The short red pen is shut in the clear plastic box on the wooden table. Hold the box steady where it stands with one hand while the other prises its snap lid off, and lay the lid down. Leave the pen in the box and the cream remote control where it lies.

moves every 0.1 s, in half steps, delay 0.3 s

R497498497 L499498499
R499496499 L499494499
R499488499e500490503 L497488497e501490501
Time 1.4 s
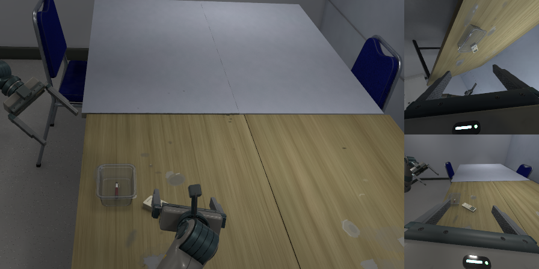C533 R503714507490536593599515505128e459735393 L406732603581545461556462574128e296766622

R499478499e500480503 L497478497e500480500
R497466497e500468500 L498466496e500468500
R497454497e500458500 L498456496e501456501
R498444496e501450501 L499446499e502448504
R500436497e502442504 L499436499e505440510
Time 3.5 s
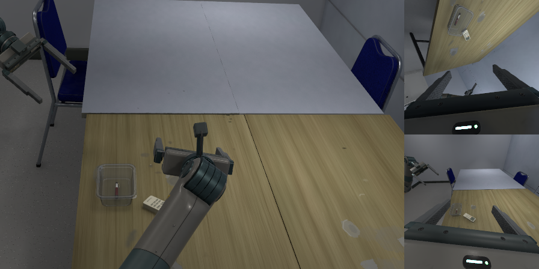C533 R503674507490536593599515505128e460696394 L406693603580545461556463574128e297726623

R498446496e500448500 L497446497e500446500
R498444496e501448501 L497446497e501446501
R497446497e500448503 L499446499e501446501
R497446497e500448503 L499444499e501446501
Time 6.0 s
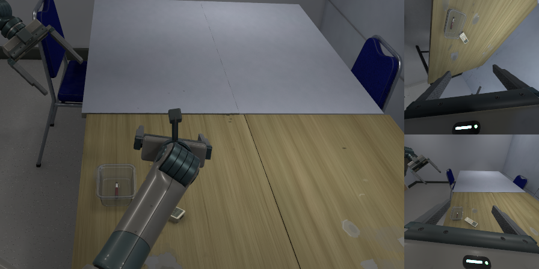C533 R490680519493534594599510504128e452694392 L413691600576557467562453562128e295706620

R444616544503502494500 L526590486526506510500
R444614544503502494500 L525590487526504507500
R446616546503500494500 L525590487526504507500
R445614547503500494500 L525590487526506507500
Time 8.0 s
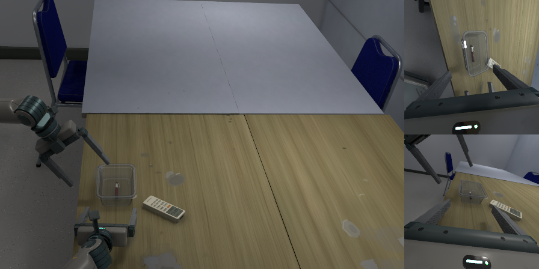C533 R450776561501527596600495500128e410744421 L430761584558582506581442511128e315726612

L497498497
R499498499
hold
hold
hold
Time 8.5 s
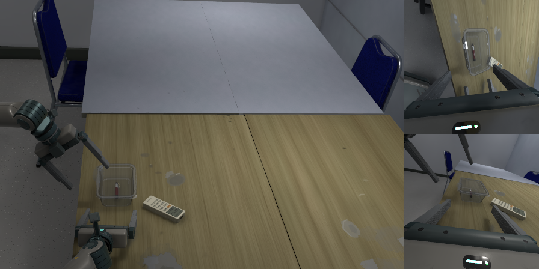C533 R450778562501528596600495500128e409744423 L430762583557582507581443511128e316727611

R498496496 L497496497
hold
hold
R499496499
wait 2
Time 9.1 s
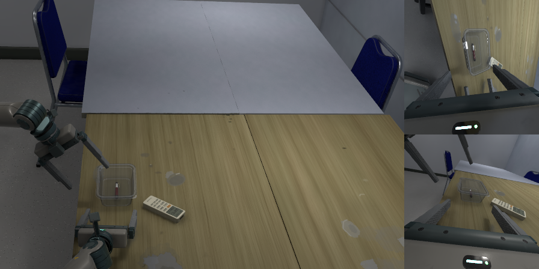C533 R450777562501528596600495500128e409744423 L430762583557582507581443511128e316727611

hold
R498504517501500499492 L501506499500500500460
R499510540 L506514500500500500460
R498516565 L511524499500500500460
R499518579 L514530502501500499460
R500514584 L516534501501500499460
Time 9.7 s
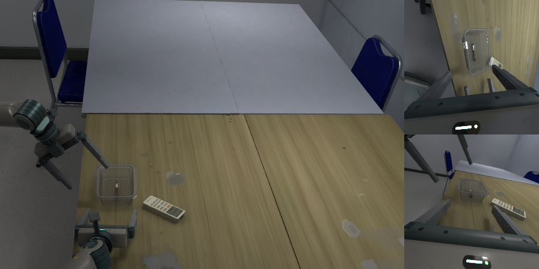C533 R450778563501527596600495500120e409744426 L430762583557582507581443511095e316727611

R500510581 L514532499
R501504568 L511526499
R499500555 L508518500
R499498534 L504510498
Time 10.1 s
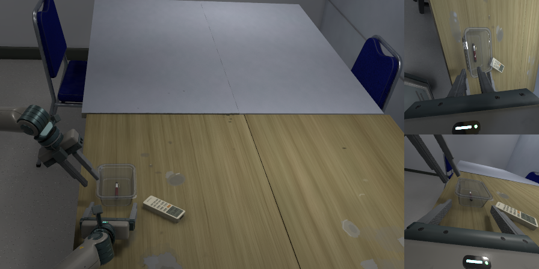C533 R450781577501527596600495500120e408743442 L433768584557582508581442511030e316730608

hold
hold
R499498499
hold
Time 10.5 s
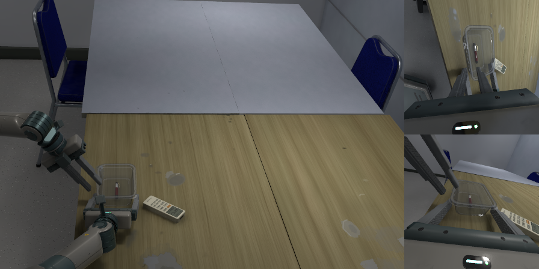C533 R450781586501527596600495500120e408741450 L434771584557582508581442511030e317731607

R499498499500500500460
R499498499500500500460
R499498499500500500460
R497498497500500500490
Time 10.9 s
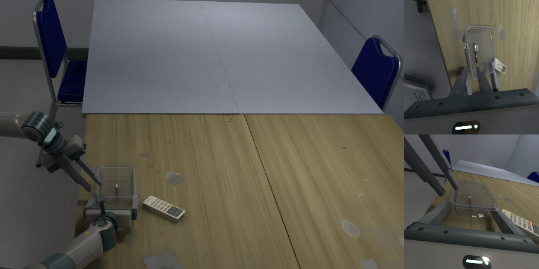C533 R450782586501527596600495500106e408741450 L434772584557582508581442511030e317731607

R497498497500500500490
R497498497500500500490
hold
hold
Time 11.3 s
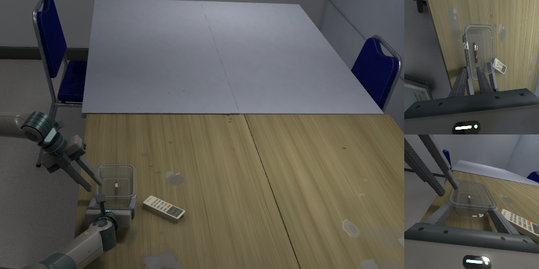C533 R450782586501527596600495500104e408741450 L434772584557582508581442511030e317731607

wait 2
L503506500500502500500
L506512503
L509516502500504500500
L507516501
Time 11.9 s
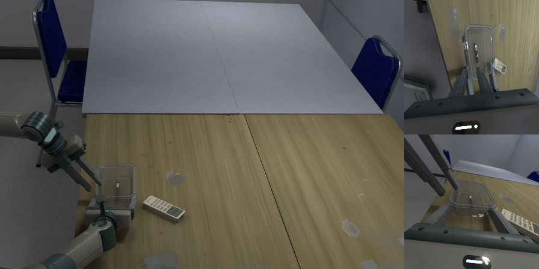C533 R450782586501527596600495500105e408741450 L434772584557582507581442510030e317731607

L504510501
hold
hold
L499498499500500500470
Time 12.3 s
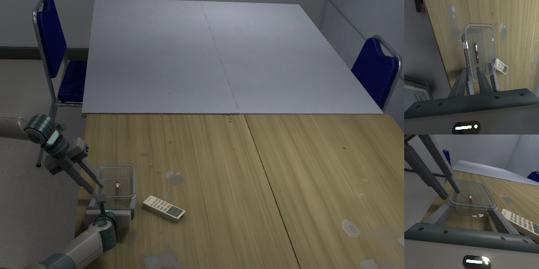C533 R450782586501527596600495500105e408741450 L436775585557582506581442509030e318731607

hold
hold
hold
R499496499
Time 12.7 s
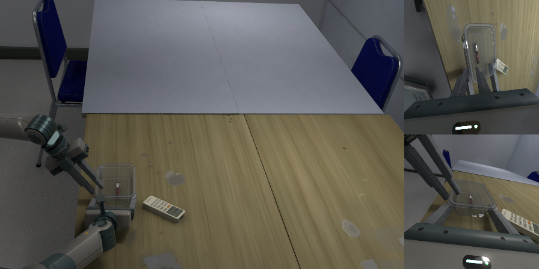C533 R450782586501527596600495500105e408741450 L436775585557582506581442509012e317731607

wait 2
R500502497 L500496497
R500506497 L500492497
R500510497 L500488497e509494511
R499512499 L499482499
L499474499
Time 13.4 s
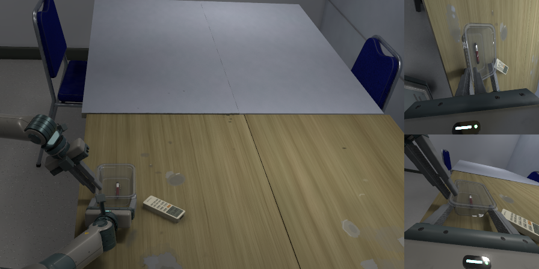C533 R450782586501527596600495500105e408741450 L436775585557582506581442509011e318731607

L500464497
R500506497 L501460499
R500504497 L500458500
R500502497 L499466499
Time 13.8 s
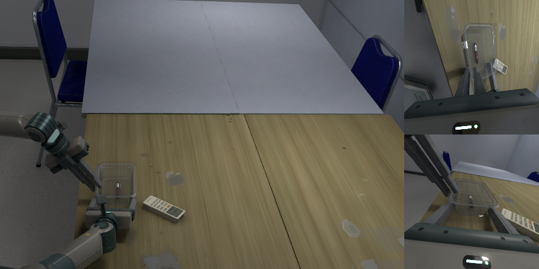C533 R450782586501526597600496500104e407741451 L436771585557582506581442509011e319730609

hold
hold
hold
hold
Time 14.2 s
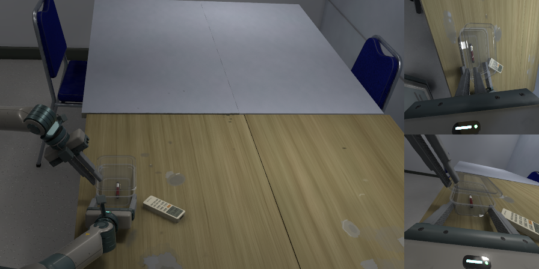C533 R450782586501526596600496500104e408741451 L436766585557582506581442509011e320729611

L497480506
L498464517
L495454541
R500502497499500499516 L492460568e486442555
L490474595e468426560
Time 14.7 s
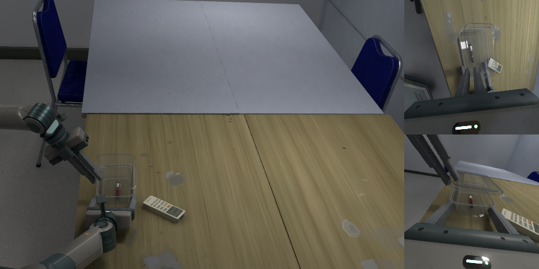C533 R450782586501527596600496500104e408741451 L436764586557582506581442509011e321727612

R499500499 L488486615e458418559
R499494499 L484494626e455418551
R497490495 L484496628
R499490480 L485496631
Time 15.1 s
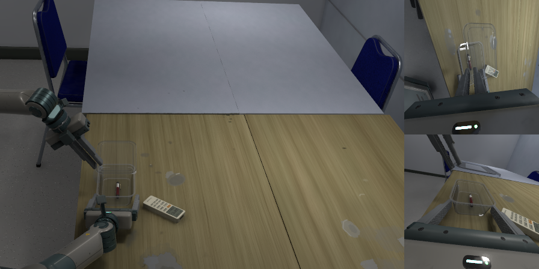C533 R450783586501527596600495500120e408741451 L435759601557582506581443509011e316716622

R498492460 L486498630
R499494438 L487510614501498501500
R497490422 L488526594503498503500e497466519
R495478415 L489554563502498507500e513486512
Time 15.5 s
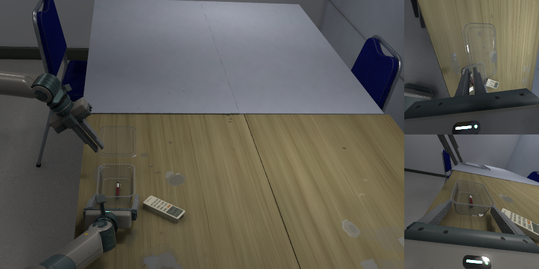C533 R450782584501527596600495500120e409742447 L432759623557582505581442509011e309704628

R495464418 L492578536501500511500
R497446425e514498413 L492590515499500516500
R498436436 L493588505499500516500
R499440451 L493570502
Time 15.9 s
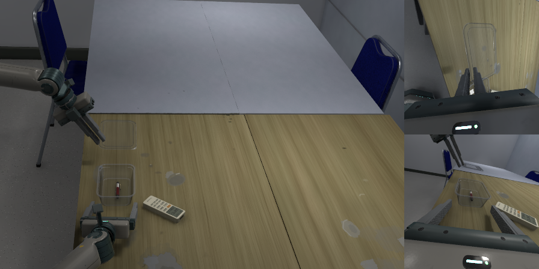C533 R450779570502528596600495500120e410744431 L431767636554584506583446509011e310700631

R497452465 L496552499500500506500
R497472479 L496538499500500503500
R497486489 L499528499
R498494496 L499518499
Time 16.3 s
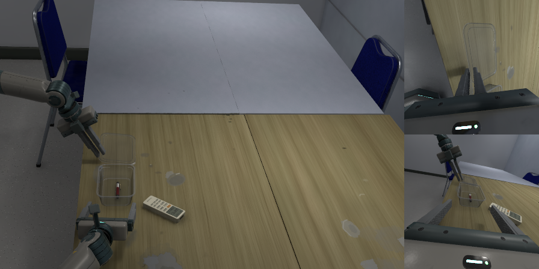C533 R450769561502528596600495500120e413742420 L430781637548587506587452510011e314704630

hold
hold
R499498499
hold
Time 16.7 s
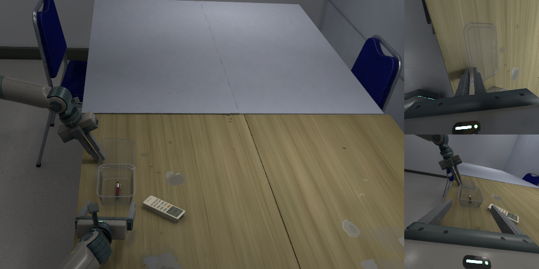C533 R450768560501527596600495500120e413742418 L430784638548587506587451510011e315706628

hold
L497500497500500503510
L497498497500500503513
L494498497500500503500
L490496496
L483484495
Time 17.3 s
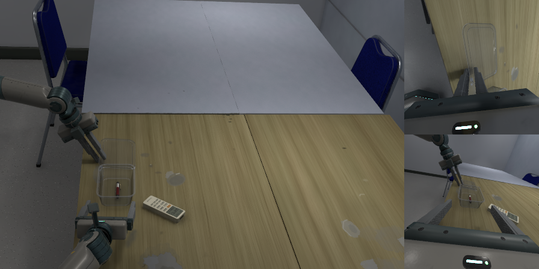C533 R450768560501527596600495500120e413742418 L431784638548587506587451510023e315706629

L478470494499500501509
L483450495
L486438498500500500522
L490426496
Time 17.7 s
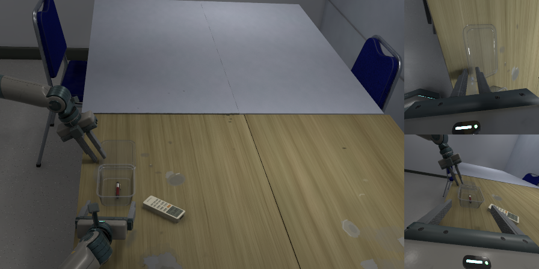C533 R450768560501527596600495500120e413742418 L428782637548588505587452510033e313705629

L491422498500500500523e491454522
L494430497
L497444497
L497466497
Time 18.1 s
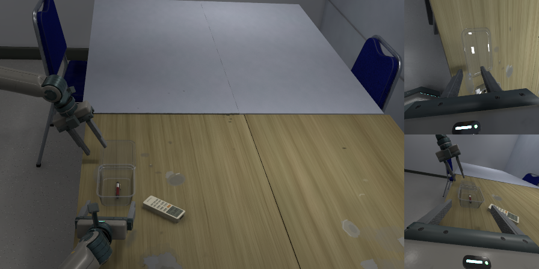C533 R450768560501527596600495500120e413742418 L426770637548588505587452510078e310698632

hold
hold
hold
hold
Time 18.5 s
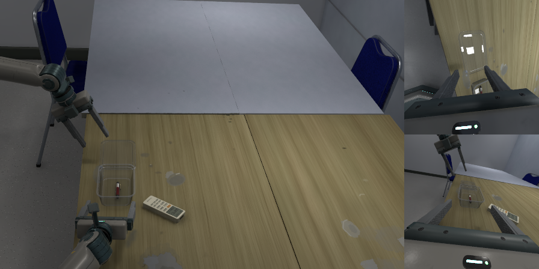C533 R450768560501527596600495500120e413742418 L426764637548588505587452510078e309694634

hold
hold
hold
hold
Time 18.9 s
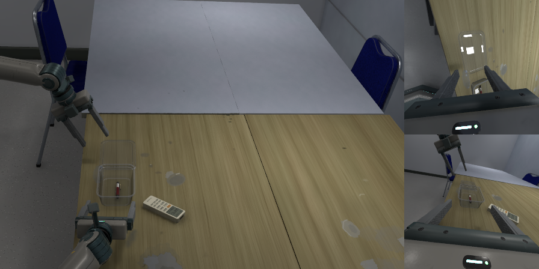C533 R450768560501527596600495500120e413742418 L426763637548588505587452510078e309694634

hold
hold
hold
hold
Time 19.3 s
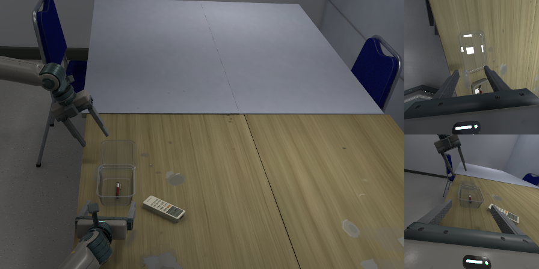C533 R450768560501527596600495500120e413742418 L426763637548588505587452510078e309694634

done
